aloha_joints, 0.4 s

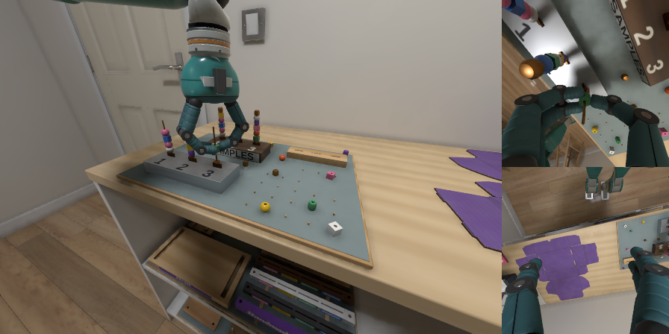R joints 134 73 -67 108 128 -110 -16, 371 -172 387, 0 0 -100, 0 100 0, 126, tips 0 -75 146, 12 74 147, -12 74 147. L joints 76 82 -58 128 -91 86 38, 378 264 66, -5 1 -100, 90 -44 -5, 6, tips 0 14 129, 12 -10 131, -12 -9 130. Torso joints 430. Base. Head 34 29. Camera 178 51 191, 73 49 -48, 56 -83 0
[1.325, 1.437, -1.019, 2.229, -1.581, 1.502, 0.663, 0.05, 0.000, 0.014, 0.129, 0.012, -0.010, 0.131, -0.012, -0.009, 0.130, 2.338, 1.273, -1.161, 1.879, 2.226, -1.916, -0.283, 1.00, 0.000, -0.075, 0.146, 0.012, 0.074, 0.147, -0.012, 0.074, 0.147, 0.430, 0.000, 0.000, 0.000, 0.593, 0.504]

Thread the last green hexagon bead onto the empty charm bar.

[1.284, 1.422, -1.035, 2.222, -1.635, 1.464, 0.763, 0.03, 0.000, 0.013, 0.129, 0.012, -0.008, 0.130, -0.012, -0.008, 0.129, 2.338, 1.273, -1.161, 1.878, 2.226, -1.916, -0.283, 1.00, 0.000, -0.075, 0.146, 0.012, 0.074, 0.147, -0.012, 0.074, 0.147, 0.430, 0.000, 0.000, 0.000, 0.593, 0.503]
